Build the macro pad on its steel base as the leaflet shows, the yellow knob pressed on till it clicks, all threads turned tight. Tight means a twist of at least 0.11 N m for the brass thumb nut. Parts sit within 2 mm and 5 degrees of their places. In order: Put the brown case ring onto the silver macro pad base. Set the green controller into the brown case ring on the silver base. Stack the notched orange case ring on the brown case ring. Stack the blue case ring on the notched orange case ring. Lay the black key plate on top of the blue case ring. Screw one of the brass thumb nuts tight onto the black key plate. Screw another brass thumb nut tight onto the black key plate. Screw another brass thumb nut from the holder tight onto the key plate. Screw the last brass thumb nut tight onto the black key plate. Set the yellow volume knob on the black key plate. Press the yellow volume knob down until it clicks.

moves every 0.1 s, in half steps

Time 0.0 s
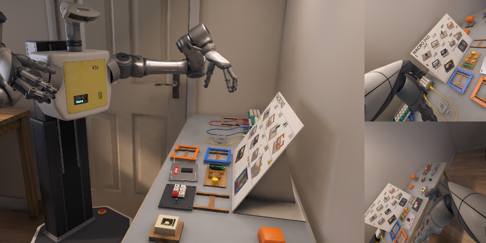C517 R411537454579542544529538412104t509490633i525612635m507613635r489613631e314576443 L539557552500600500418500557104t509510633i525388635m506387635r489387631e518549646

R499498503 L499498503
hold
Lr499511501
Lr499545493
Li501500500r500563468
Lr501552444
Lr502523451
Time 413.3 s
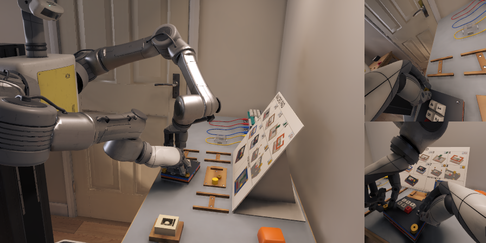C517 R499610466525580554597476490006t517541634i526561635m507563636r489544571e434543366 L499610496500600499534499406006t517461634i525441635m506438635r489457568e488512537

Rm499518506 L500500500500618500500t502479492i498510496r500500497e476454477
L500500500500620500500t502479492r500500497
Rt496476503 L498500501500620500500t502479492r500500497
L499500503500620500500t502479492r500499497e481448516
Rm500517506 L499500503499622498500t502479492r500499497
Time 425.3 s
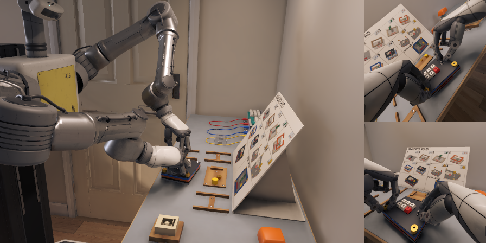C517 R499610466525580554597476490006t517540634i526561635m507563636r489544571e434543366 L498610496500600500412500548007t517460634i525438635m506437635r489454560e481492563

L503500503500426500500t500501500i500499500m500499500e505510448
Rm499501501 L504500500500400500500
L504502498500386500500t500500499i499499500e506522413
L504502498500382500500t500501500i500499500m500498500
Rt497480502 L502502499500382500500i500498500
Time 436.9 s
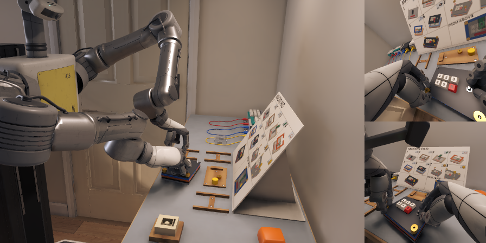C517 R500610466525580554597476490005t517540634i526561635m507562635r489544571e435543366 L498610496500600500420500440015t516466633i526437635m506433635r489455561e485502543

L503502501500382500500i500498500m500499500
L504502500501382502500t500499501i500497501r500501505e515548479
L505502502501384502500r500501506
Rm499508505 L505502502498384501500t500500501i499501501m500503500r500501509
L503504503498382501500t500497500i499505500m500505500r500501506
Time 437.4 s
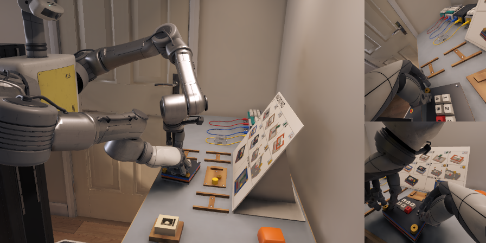C517 R500610466525580554597476490005t517540634i526561635m507562635r489544571e435543366 L499610496500600500512500401017t516466634i526434636m506433635r489456568e488514539

L504502505500390500500t501496500m500505500
L504502505500412500500t501496500i500506500m500505500e513528532
Rm499509504 L503502503498450501500t501496501i500500499m500501500
L503502501498502501500t500495499i499502499m500504498
L502502499498548501500t501486495i499505498m500508496r500500497
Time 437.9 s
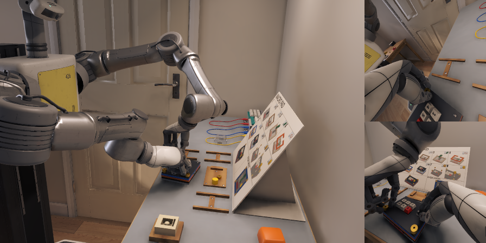C517 R500610466525580554597476490006t517540634i526561635m507562635r489544571e434543366 L499610496500600500565500424009t516463635i525438635m506436636r489457571e491520544

Rm499509504 L502502499500588500500t502479491i498510497m500512494
Rt496480503 L500500500500610500500t502480491i498510496r500500497
L500500500500618500500t502479492i498510496m499513494r500500497e479450476
Rm499509504 L500500500500618500500t502479492r500500497
Rt496479503 L498498501499618498500t502479493r500500497
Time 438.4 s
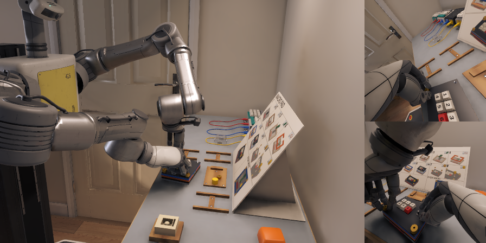C517 R500610466525580554597476491006t517540634i526561635m507562635r489544571e435543366 L499610496499600499480499402006t517461634i525441635m506438635r489457566e487510538

L498498501499618498500t502479492i498509497r500499497
L499500503500620500500t502479492r500499497
L499500503500620500500t502479492r500499497e488456546
L500498504500618500500t502479492r500499498
L498500505500618500500t502479492
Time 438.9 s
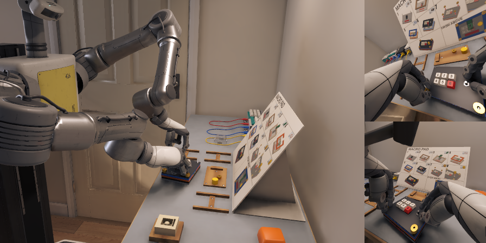C517 R500610466525580554597476491006t517540634i526561635m507562635r489544571e435543366 L498610496499600500405499468005t517461634i525441635m506438635r489455562e484499548

L500500504500618500500t501479492r500499499e493474589
L499500507498610501500t501479492r500498499
L500498506498588501500t501479492
L500500506498560501500t501479492e492490549
L502500504498530501500t501480492
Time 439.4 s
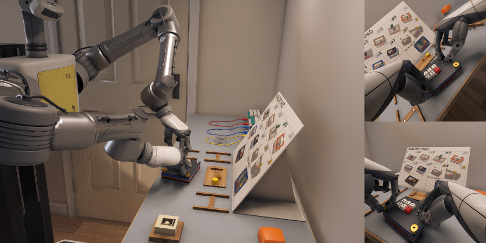C517 R500610466525580554597476491006t517540634i526561635m507562635r489544571e434543366 L498610496500600501413499550005t517461634i526440635m506438635r489453560e482495566

L502500504t501480492
Rt496478503 Lt501480492i498510496
Lt501480492
L501500502500500500500t501480492
Lt501480492
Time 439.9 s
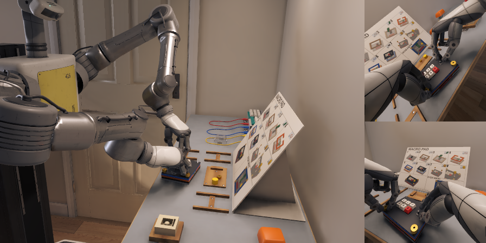C517 R500610466525580554597476491006t517540634i526561635m507562635r489544571e434543366 L498610496500600501416500554005t517460633i526440635m506438636r489453560e482494566

Lt501481493
Lt501481493
L501500502500500500500t501481493
Lt500481493
Lt500480492
Lt500480492
L501500502499496503500t500484494i498508497m500510495
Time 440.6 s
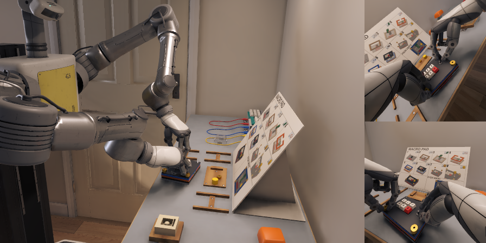C517 R500610466525580554597476491006t517540634i526561635m507562635r489544571e434542366 L498610496501600501417500555005t517460634i526440635m506438636r489453560e482494566

L503500503499474503500t500494498i499503499m500504498
L503500503499448503500t500501500i500499500m500501500
Rt496477503 L503500501498418501500m499500500e511516446
L503502501498396501500m500499500
L503502501500386500500t500500499i500499500e509524410
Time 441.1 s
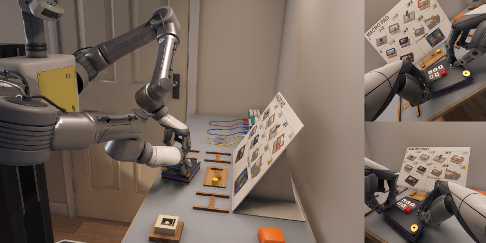C517 R500610466525580554597476491006t517540634i526561635m507562635r489544571e434543366 L498610496499600500400500506010t516463634i527438636m506436636r489453560e484497557

L502502499503382501500t500502500i500498500m500497500
L504502498503382501500t500503500i499497500m500497500
L504502498500380500500
L504502500500382500500t500501500i500497500r500501503e510546455
Rm499510504 L503502501501382502500r500503506
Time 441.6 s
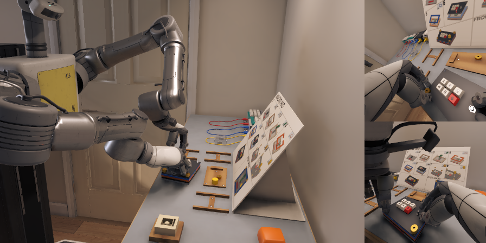C517 R500610466525580554597476491006t517540634i526561635m507562635r489544571e435543366 L498610496500600499444500417016t516466634i526435636m506433636r489453561e486506541

L504502500501380502500m500500499r500503507
L505502502500380500500i499503500m500503500r500502508
L505504502500382500500t500497501i499506500m500506500e519550514
Rm499509504 L503504503498384501500i500506500
L503502503498402501500t501496500i500506499m500506499
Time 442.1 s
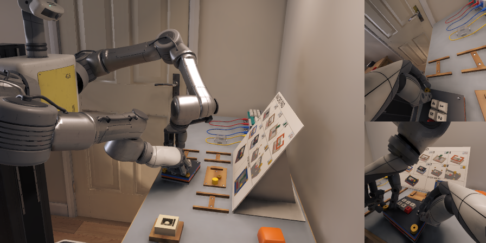C517 R500610466525580554597476491006t517540634i526561635m507562635r489544571e435543366 L499610496500600500544500410011t516464635i526438636m506437636r489457571e490519541

L505502502498430501500t500499499i500502499m500502499
Rt496476503 L503502501498480501500t501491497i499504498m500505497r500500499
L503502501498528501500t502483494i498507497m500509495r500500497
L502502499498574501500t502477492i498510497m499513494e487472468
L501500497500602500500t502478492i498509497r500500497
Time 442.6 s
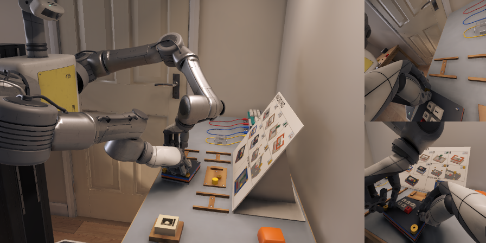C517 R500610466525580554597476491006t517540634i526561635m507562635r489544571e434542366 L499610496500600499548499412006t517461634i526441635m506438635r489457569e491519542

L499500498500616500500t502479492r500500497
L498500501500620500500t502480492i498509496r500500497
L498500501500620500500t501480492r500500497
L498500501499620498500t501479492r500499497e483448511
L497500503499620498500t501479492r500499497
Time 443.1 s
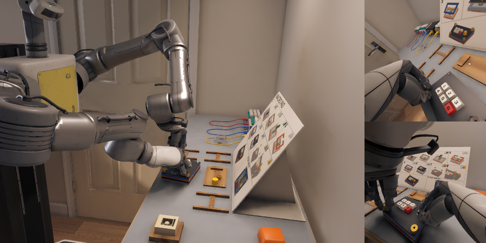C517 R500610466525580554597476491006t517540634i526561635m507562635r489544571e435543366 L499610496499600499449499414004t517461634i526442634m505439635r489456564e486507540

L497500503500618500500t501480492m501512494r500499497
L498500505500618500500t501480492
L500500504500620500500t501480492r500499498e493464572
L500500504500618500500t501479492i497507497r500498499
L498500505500616500500t501479492e490476593
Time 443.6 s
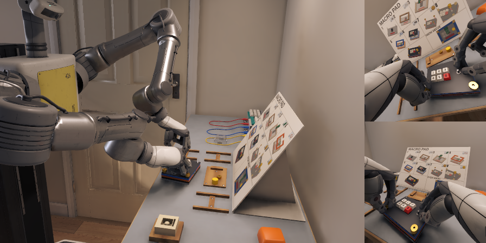C517 R500610466525580554597476491006t517540634i526561635m507562635r489544571e435543366 L498610496499600501400499501005t517461634i526442635m507438636r489454560e484498555

L499500507498598501500t501479492
L500500506498572501500t501483494i499507497m499510495
L500500506498522501500t500494498i500503499m500504498
L502500504498470501500t500501500i500501500m500501500e504504483
Rm499509505 L503500501500424500500i499500500m500500499
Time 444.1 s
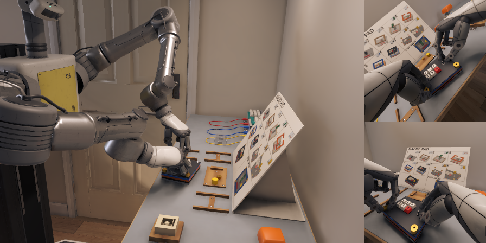C517 R500610466525580554597476491006t517540634i526561635m507562635r489544571e434543366 L498610496500600500409500541007t517461634i527440635m507436636r489453560e483496565

L503500501500396500500t500501500m500500499
L502502499500384500500t500501499i499500499e509522410
Rt496476503 L503502501500380500500t500502500i499498499m500498500
L502502499503382501500t500503500i499498499m500497500
L502502499501382502500i500498499
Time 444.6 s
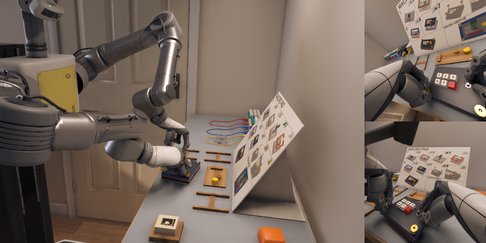C517 R500610466525580554597476491006t517540634i526561635m507562635r489544571e435543366 L498610496500600500415500447014t516465634i525437635m507434635r489453560e485503546

L504502498501382502500i500499500
L504502500500382500500t500499500e513548469
Rt496477503 L503502501500382500500i500498501m500499500r500501502
L503502503500382500500t500500501m499502500r500503511
Rm499510504 L504502505499382503500t500497501i500502501m499505500
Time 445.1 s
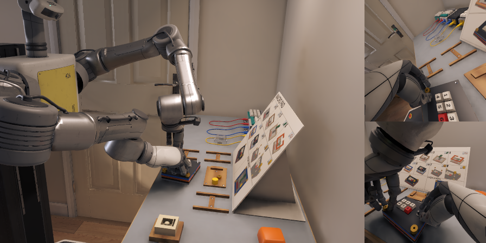C517 R500610466525580554597476491006t517540634i526561635m507562635r489544571e435543366 L498610496500600500504500400016t516466634i525435635m507433635r490455564e489515539

L506502504498386501500t501496500i500504500m500505500e518544527
L505502502498404501500t501494500i500505500m500505500
Rm499510504 L503502503500430500500t500499500i500506500m500501500
L503502503498480501500t500497499i500501499m500503498
L503502501498530501500t501488496i499504498m500507497r500500498
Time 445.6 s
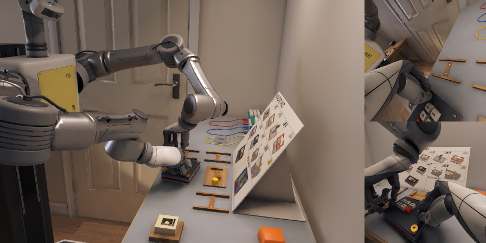C517 R500610466525580554597476491006t517540634i526561635m507562635r489544571e434542366 L499610496500600500567500426009t516463635i526440636m507436636r489456571e492522545

L501502497498574501500t502480493i498506497m499510495r500500497
L499502498500602500500t502483494r500500497
Rm499510505 L500500500500616500500t501483494m499510496r500500497e481454469
L498500501500620500500t502481493i499508497m500510496r500500497
L498500501499622498500t502479492i498509496m500511495r500500497
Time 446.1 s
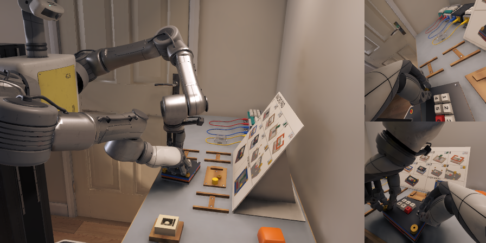C517 R500610466525580554597476491006t517540634i526561635m507562635r489544571e435543366 L499610496499600499490499401006t517461634i525440635m506438635r489456567e488513539

L499500503499622498500t502479492r500500497
L499500503500620500500t501479492i498508497r500499497e485450526
L497500503502620499500t501479492r500499497
Rt496478504 L498500505502620499500t501479491r500499497
L500500504500620500500t501479492
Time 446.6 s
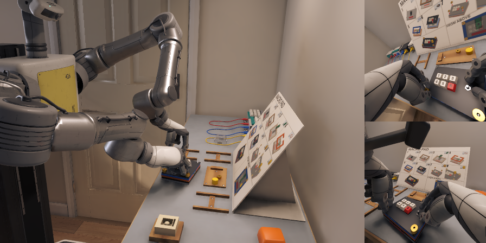C517 R500610466525580554597476491006t517540634i526561635m507562635r489544571e435543366 L498610496499600501408500460005t517460634i525440635m506438635r489455562e485502547

Rt496477503 L500500506498620501500t501479492r500499499e493470589
L500500506498618501500t501479492r499498499
L500500506500598500500t501479492
Rm500510504 L500500506499574498500t501479492
L502498506497544499500t500480492i498509496
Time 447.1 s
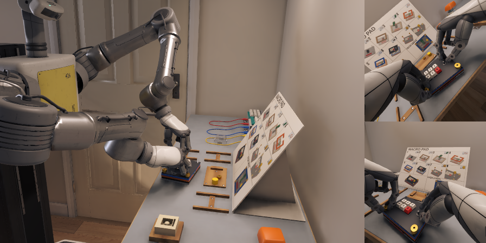C517 R500610466525580554597476490006t517540634i526561635m507562635r489544571e434543366 L498610496500600501411500546005t517460634i525440635m506438635r488453560e483497566

L502500504498518501500t500480492
Lt500480492i498510496
Lt500481492i498511496
L502500504500498500500t500484494i498508497m500508496
L503500503500480500500t500494498i499503499m500503499
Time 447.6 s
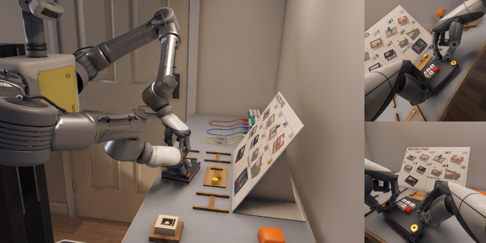C517 R500610466525580554597476490006t517540634i526561635m507562635r489544571e435543366 L498610496500600501415500553005t517460633i526439635m506438635r488453560e483496569

L503500501500458500500t500501500i499500500m500501500e504504468
L503500501501426502500i500499500m500499500
L503500501501402502500t500501500
Rm500509504 L502502499500390500500i500499499m500499499e510522412
L502502499502388499500t500501500i500498500m500497500
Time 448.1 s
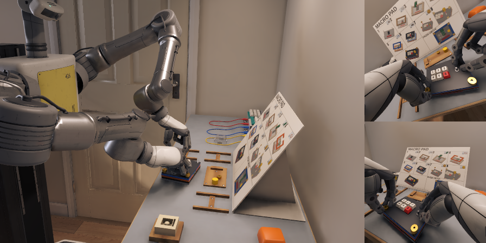C517 R500610466525580554597476490006t517540634i526561635m507562635r489544571e435543366 L498610496499600500401499489011t516463634i526436635m506436635r488453560e485500555

L502502499502386499500t500501499
L504502498500388500500i500498500
L504502498500388500500i500499500e510544451
L503502501501388502500t500501501i500501500m501501500r501504511
L503502501501386502500t500498501i500504500m501505500
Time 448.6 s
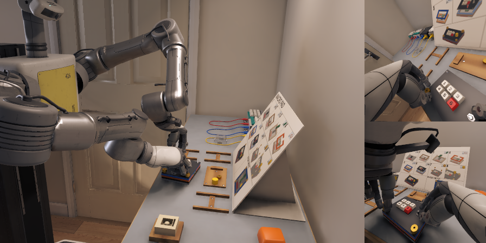C517 R500610466525580554597476490006t517540634i526561635m507563635r489544571e435543366 L498610496500600500455500411015t516465633i526434635m506434635r489455563e487509541

L504502500501390502500
L504502500500408500500t501496500i500505500m500505500e511538500
L503502503500434500500t500501500i500505500m500501499
L503502501498482501500t500496499i499501499m500503498
L503502501498528501500t501488496i499502498m500507496r500499498
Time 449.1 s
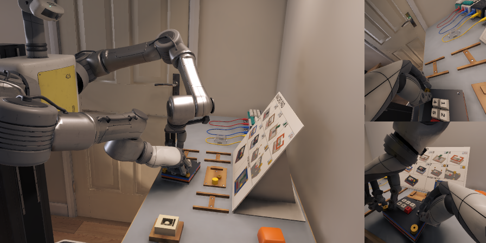C517 R500610466525580554597476490006t517540634i526561635m507562635r489544571e434543366 L499610496500600500520500402009t516464634i526440635m507437636r489457571e490517540

L500500500498570501500t502482494i498504498m499509496r500500497
L500500500500598500500t501486496r500500497
L498500501500612500500t501485495i499506498r500500497e484450504
L499500503500614500500t501483494i499508497m500509497r500500497
Rm500508504 L501500502500612500500t501482494i498509497r500500497
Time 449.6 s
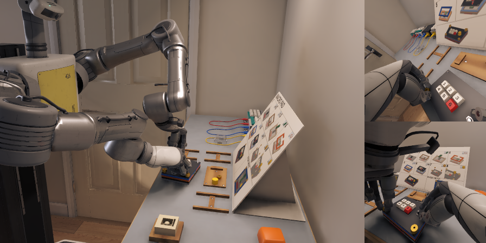C517 R500610466525580554597476490006t517540634i526561635m507563635r489544571e435543366 L498610496499600500443499418006t517461634i526439635m506440635r489457566e487508542

L501500502499612498500t501482494r500499497
L501500502499614498500t501482493i498510496m501505497r500499497e491462558
L501500502500612500500t501482493m501503498r500499497
L502500499500612500500t501483493i498512495
L502500499498610501500t500484494i497514495m500499501r500499498e491480590
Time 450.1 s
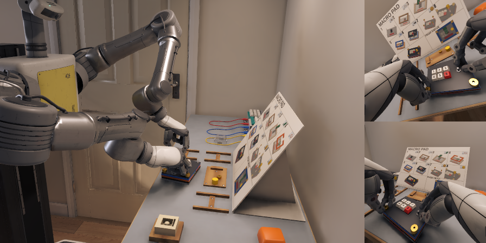C517 R500610466525580554597476490006t517540634i526561635m507562635r489544571e435543366 L498610497500600501400500503003t517460633i526436636m506445632r489455562e485499557

L502500499498594501500t500484494m500498501
Rt496478503 L501500497498570501500t500484494r499498499
L501500497498538501500t500484494i497516494m501497501
L501500497498514501500t500484494m501496502
Lt500484494i496517493
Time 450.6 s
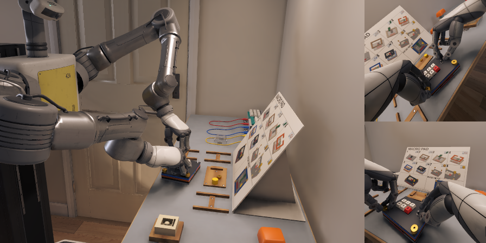C517 R500610466525580554597476490006t517540634i526561635m507562635r489544571e434542366 L498610497500600501416500554002t517459633i527436636m506446632r488453560e483497570

Lt500484494
L500500500500500500500t499484494
Lt499484495i497515495m501496503
Lt499485495
Lt499486495i497518494
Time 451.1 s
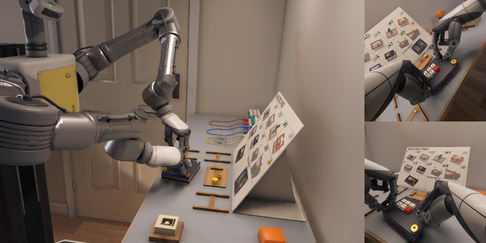C517 R500610466525580554597476490006t517540634i526561635m507562635r489544571e435543366 L498610497501600501416500555002t517457633i527434637m506445633r488453560e483496570

Lt499486495i496520492
Lt498487495m500497502
L500500500500500500500t498486495
Lt498486494i495517493
Lt498487495
Lt500491496i497511496m500503497
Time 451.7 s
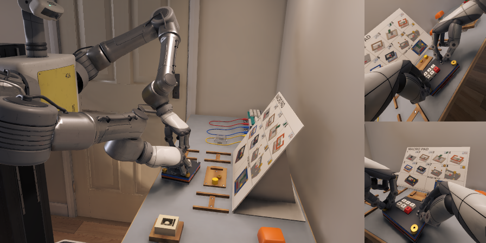C517 R500610466525580554597476490006t517540634i526561635m507562635r489544571e435543366 L498609497502600501417501555000t518452631i525439635m506444634r488453560e483496570

L501506502t499497499i499507498m500502498r500501501
Lt499495498i499507498
Lt500495498
Rm499507504 Lt499499499i499503499m500499499r501501503
Lt498507502i500497500m501492501r501501506
Lt497514503i500492501m501488502r500501506
Lt497515503i501492501m501487503r500501506
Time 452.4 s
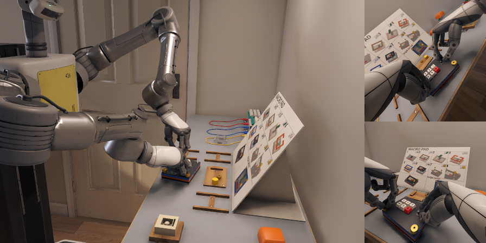C517 R500610466525580554597476490006t517540634i526561635m507562635r489544571e435543366 L498609497502600500417501555003t517457632i525437634m507439633r489455566e482496571

Rt496479503 Lt498514502i501492501m500489502r500501505
Lt499505501m500496501
Lt500501500i500499500m500501500
L503502501500496500500t500498500i500501500m500502500
L503502497499478503500
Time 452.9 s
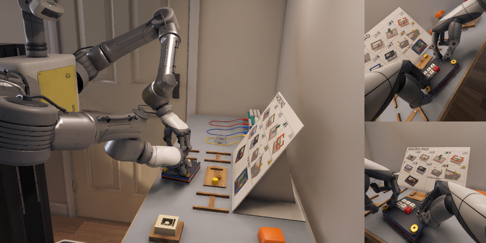C517 R500610466525580554597476490006t517540634i526561635m507562635r489544571e435543366 L498609497501600501416501554022t515468634i526430635m507431635r489456571e483496570

L502504495499458503500i500501500
L502504495499432503500e512514443
Rm500508504 L502502495500412500500
L503500497502400499500
L503500497502400499500e508524419
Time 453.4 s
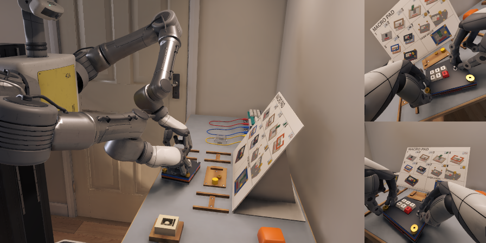C517 R500610466525580554597476490006t517540634i526561635m507562635r489544571e435543366 L498610496500600500400500496020t516467634i526431635m507431635r489456571e486500557

L502500499500416500500
L502500499500434500500t500498500i500502500m500502500
L503502501501452502500t500497499m500502499
L503504501503466501500t501491498i499504499m500504499r500500498
Rt496480503 L501504502502482499500t500499500i500501500m500501500r500501500
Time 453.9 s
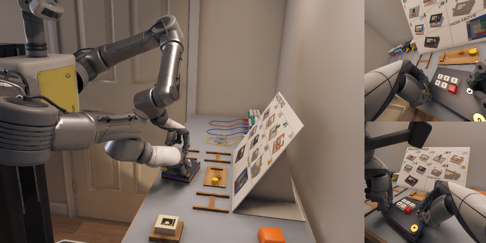C517 R500610466525580554597476490006t517540634i526561635m507562635r489544571e435543366 L498610496499600500417499444014t516464634i526433635m507434635r489456571e487505546

L501502502500492500500t500502500r500500501
Lt500503501r500500501
Rm500507504 Lt500500501i500501500m500501500
Lt501496500i500505500m500505500
Lt501494500
